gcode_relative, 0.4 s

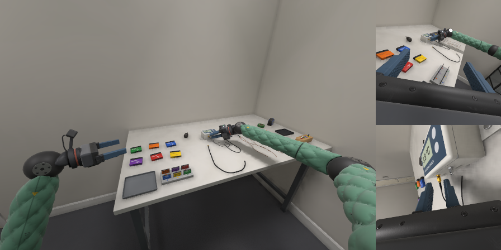R 932 -401 48, 44 79 -43, 4 -50 -87, 22. L 644 150 227, 44 -90 -8, -88 -44 14, 110. Camera 151 -24 522, 89 -21 -41, -23 -97 0

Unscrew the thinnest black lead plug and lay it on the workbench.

T1 G91 G1 X3.3 Y4.7 Z-4.1
T2 G91 G1 X0.0 Y-0.1 Z0.0
